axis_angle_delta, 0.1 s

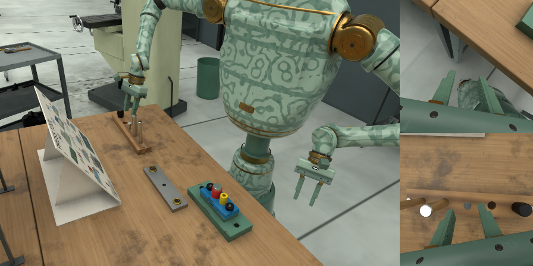R 276 -474 117, 28 -1 -96, -1 -100 1, 40. L 171 280 65, 46 9 -88, 17 -99 -1, 39. Base. Camera 935 439 699, -67 -53 -52, -66 75 8

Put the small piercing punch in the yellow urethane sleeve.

right position: -0.1 0.0 0.0; rotation: -0.72 0.12 0.69 0.2
left position: 0.0 0.0 0.0
base: 0.0 0.0 0.0
